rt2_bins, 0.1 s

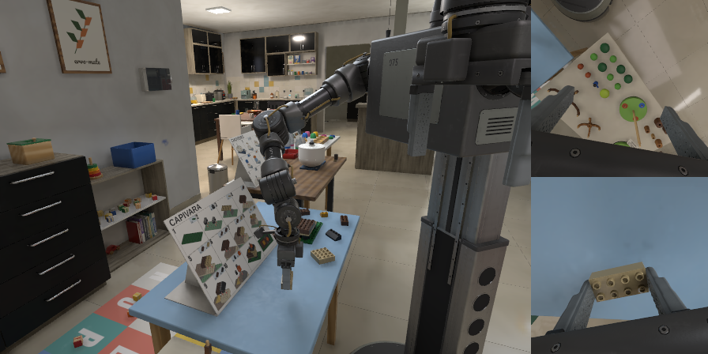R 435 -62 66, 1 0 -100, -40 -92 0, 62. L 411 419 536, 0 0 -100, 0 100 0, 110. Base. Camera 690 667 619, -25 -92 -30, -96 27 -3

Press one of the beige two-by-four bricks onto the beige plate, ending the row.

0 119 114 138 128 128 139 132 128 128 128 128 128 128 0 128 128 128
